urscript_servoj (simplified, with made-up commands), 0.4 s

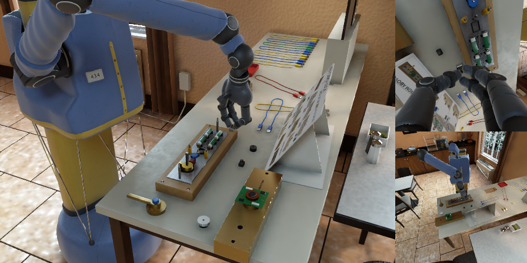R joints 129 10 -122 98 -48 44 11, 708 109 143, -17 17 -97, -97 12 19, 0, tips 0 -10 176, 15 12 179, -15 6 177. Torso joints 486. Base. Camera 1398 -827 816, -58 63 -52, 74 67 -1
servoj([2.2559, 0.1825, -2.1376, 1.7136, -0.8419, 0.7759, 0.1963])
rq_move(255)
set_thumb([0.000, -0.010, 0.176])
set_index([0.015, 0.012, 0.179])
set_middle([-0.015, 0.006, 0.177])
set_torso([0.486])
set_base([0.000, 0.000, 0.0000])

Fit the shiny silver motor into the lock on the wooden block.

servoj([2.2563, 0.1811, -2.1377, 1.7131, -0.8425, 0.7761, 0.1965])
set_thumb([0.000, -0.007, 0.175])
set_index([0.015, 0.005, 0.176])
set_base([0.005, -0.014, -0.0002])
